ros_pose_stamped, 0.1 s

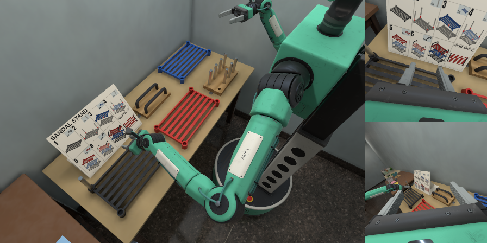R 517 -138 501, 50 86 -15, 82 -52 -24, 110. L 530 600 200, 77 17 -62, 22 -97 1, 50. Base. Camera 9 816 1074, 37 -44 -82, -77 -64 0
right_pose: {position: {x: 0.5171, y: -0.1382, z: 0.5005}, orientation: {x: -0.698, y: -0.295, z: -0.522, w: 0.393}}
right_gripper: {position: 0.1100}
left_pose: {position: {x: 0.5303, y: 0.6003, z: 0.1998}, orientation: {x: -0.893, y: -0.103, z: -0.435, w: 0.046}}
left_gripper: {position: 0.0497}
base: {forward: 0.0000, left: 0.0000, turn_left: 0.000}

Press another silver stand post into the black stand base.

right_pose: {position: {x: 0.5171, y: -0.1382, z: 0.5005}, orientation: {x: -0.697, y: -0.295, z: -0.522, w: 0.393}}
left_pose: {position: {x: 0.5268, y: 0.5451, z: 0.2034}, orientation: {x: -0.898, y: -0.049, z: -0.436, w: 0.019}}
